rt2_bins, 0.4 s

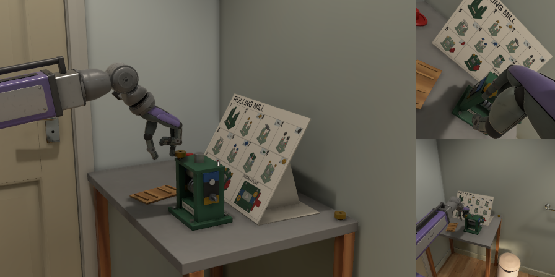R 670 60 167, 0 0 -100, 100 8 0, 16, tips 15 21 122, 16 67 122, 6 36 87, -9 32 78, -18 32 71. Base. Camera 265 -1267 555, 36 90 -25, 93 -37 -1

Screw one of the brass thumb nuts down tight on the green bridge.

0 143 134 128 128 128 128 201 128 128 128 128 132 128 128 128 128 128 128 128 128 128 128 128 128 128
